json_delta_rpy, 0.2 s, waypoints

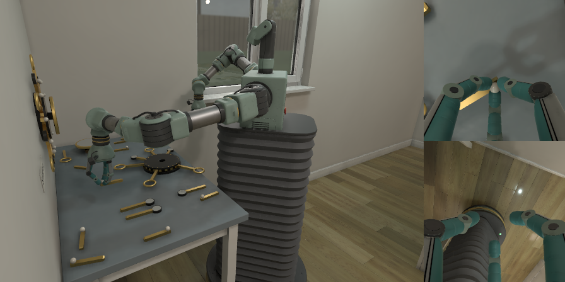R 444 -383 923, 0 0 -100, -83 -56 0, 48, tips 0 -32 146, 28 16 146, -27 16 146. L 578 409 905, 5 9 -99, 69 72 10, 9, tips 0 13 145, 10 -6 146, -11 -5 146. Base. Camera -54 1166 1404, 24 -91 -35, -97 -26 1

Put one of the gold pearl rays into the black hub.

{"right": {"position": {"x": 0.3, "y": -0.3, "z": -0.1}, "rotation": {"roll": 0.1, "pitch": 0.0, "yaw": 0.0}, "grip": 0.33, "thumb": {"thumb_x": 0.0, "thumb_y": 0.0, "thumb_z": -0.1}, "index": {"index_x": -0.3, "index_y": -0.1, "index_z": -0.8}, "middle": {"middle_x": 0.1, "middle_y": -0.5, "middle_z": 0.3}}, "left": {"position": {"x": -43.9, "y": -72.3, "z": -0.3}, "rotation": {"roll": -0.4, "pitch": 0.4, "yaw": 15.5}, "grip": 0.00, "thumb": {"thumb_x": 0.0, "thumb_y": -12.9, "thumb_z": -7.1}, "index": {"index_x": -18.3, "index_y": 10.8, "index_z": -12.3}, "middle": {"middle_x": 18.4, "middle_y": 9.6, "middle_z": -11.4}}}
